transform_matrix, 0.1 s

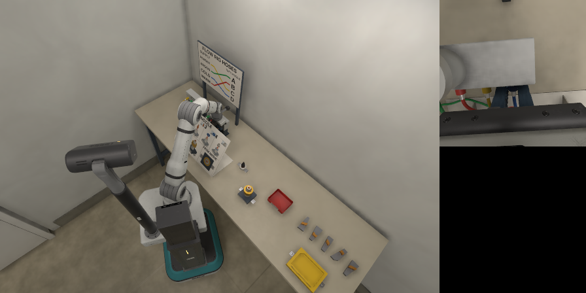R 508 -365 955, 8 -15 -99, -89 -46 0, 14. Base. Camera -489 -99 2195, 55 -15 -82, -25 -97 1
matrix: 0.452 -0.889 0.078 0.508 -0.876 -0.458 -0.152 -0.365 0.171 0.001 -0.985 0.955; gripper: 0.014
base: 0.000 0.000 0.000

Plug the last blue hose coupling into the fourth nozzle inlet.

matrix: 0.452 -0.889 0.078 0.508 -0.875 -0.459 -0.152 -0.362 0.171 0.000 -0.985 0.956; gripper: 0.035
